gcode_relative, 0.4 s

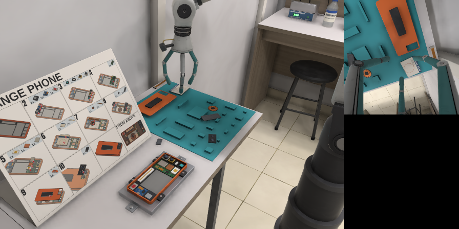R 577 -225 53, 0 0 -100, 59 -81 -1, 77, tips 0 -45 199, 39 23 200, -39 22 199. Base. Camera 50 680 626, 43 -70 -56, -84 -54 3

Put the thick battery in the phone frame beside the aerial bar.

G91 G1 X6.2 Y-18.1 Z-3.1 A0.0 B0.1 C-1.5 S76.9
